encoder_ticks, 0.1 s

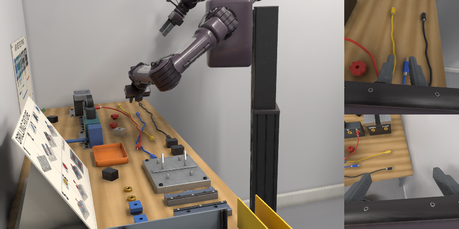R joints 56 138 -36 141 -40 23 -68, 386 -373 1229, 67 11 -73, 28 -95 11, 110. L joints 49 40 -76 105 -29 -16 -120, 485 -60 936, 34 -72 -60, -90 -43 0, 25. Torso joints 787. Base. Camera 39 1731 1358, 14 -95 -26, -99 -14 -4
2682,3622,1641,3651,1598,2308,1277,110,2605,2499,1187,3245,1722,1868,684,25,787,0,0,2048

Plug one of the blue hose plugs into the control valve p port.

2681,3622,1641,3651,1598,2308,1277,110,2598,2496,1170,3221,1725,1914,641,25,787,0,0,2048
